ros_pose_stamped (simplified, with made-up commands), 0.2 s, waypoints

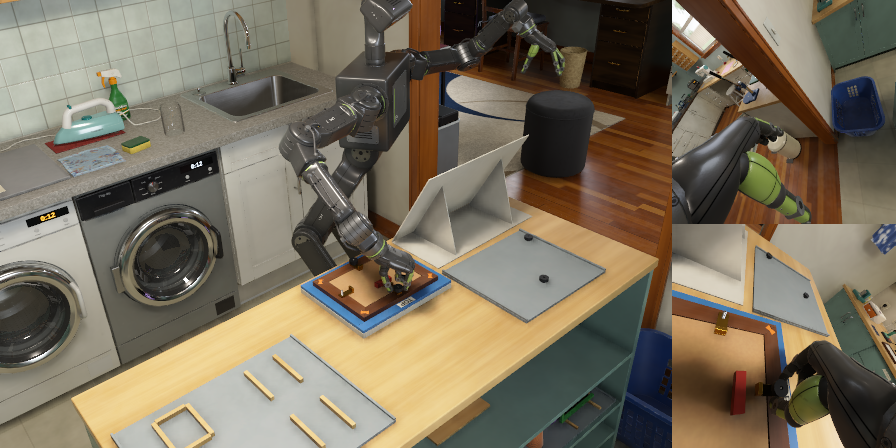R 261 -637 61, -1 -1 -100, 88 48 -1, 13, tips 16 27 124, 16 66 126, 7 45 63, -10 43 56, -22 41 51. L 507 338 331, 0 0 -100, -100 0 0, 96, tips 15 12 123, 21 -106 124, 4 -106 125, -13 -107 122, -28 -104 102. Base. Camera 629 -1969 1061, -32 80 -50, 94 34 -6
right_pose: {position: {x: 0.2608, y: -0.6370, z: 0.0611}, orientation: {x: -0.512, y: -0.859, z: 0.005, w: 0.000}}
right_gripper: {position: 0.0132}
right_thumb: {thumb_x: 0.0162, thumb_y: 0.0273, thumb_z: 0.1242}
right_index: {index_x: 0.0155, index_y: 0.0657, index_z: 0.1259}
right_middle: {middle_x: 0.0067, middle_y: 0.0453, middle_z: 0.0629}
right_ring: {ring_x: -0.0103, ring_y: 0.0429, ring_z: 0.0561}
right_little: {little_x: -0.0218, little_y: 0.0414, little_z: 0.0511}
left_pose: {position: {x: 0.5075, y: 0.3378, z: 0.3309}, orientation: {x: 0.707, y: -0.707, z: 0.000, w: 0.001}}
left_gripper: {position: 0.0960}
left_thumb: {thumb_x: 0.0150, thumb_y: 0.0120, thumb_z: 0.1231}
left_index: {index_x: 0.0211, index_y: -0.1056, index_z: 0.1242}
left_middle: {middle_x: 0.0040, middle_y: -0.1062, middle_z: 0.1253}
left_ring: {ring_x: -0.0126, ring_y: -0.1069, ring_z: 0.1215}
left_little: {little_x: -0.0281, little_y: -0.1044, little_z: 0.1022}
base: {forward: 0.0000, left: 0.0000, turn_left: 0.000}

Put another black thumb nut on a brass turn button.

right_pose: {position: {x: 0.2616, y: -0.6365, z: 0.0604}, orientation: {x: -0.302, y: -0.953, z: 0.003, w: 0.001}}
right_gripper: {position: 0.0160}
right_thumb: {thumb_x: 0.0158, thumb_y: 0.0255, thumb_z: 0.1241}
right_index: {index_x: 0.0157, index_y: 0.0664, index_z: 0.1259}
right_middle: {middle_x: 0.0066, middle_y: 0.0445, middle_z: 0.0627}
right_ring: {ring_x: -0.0106, ring_y: 0.0425, ring_z: 0.0556}
right_little: {little_x: -0.0212, little_y: 0.0408, little_z: 0.0512}
left_pose: {position: {x: 0.5080, y: 0.3369, z: 0.3309}, orientation: {x: 0.707, y: -0.707, z: -0.001, w: 0.001}}
base: {forward: -0.0002, left: -0.0001, turn_left: -0.001}
